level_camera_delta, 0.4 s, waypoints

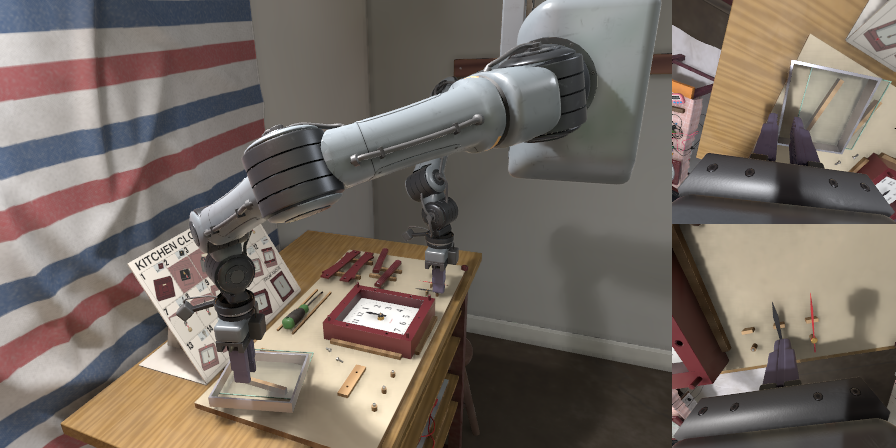R 227 657 1154, 0 100 0, 42 0 91, 0. L -201 581 755, 0 100 0, 17 0 99, 20. Base. Camera 697, -2 37 93, 100 6 0

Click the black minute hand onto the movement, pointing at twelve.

R500502500500500500524 L500500500
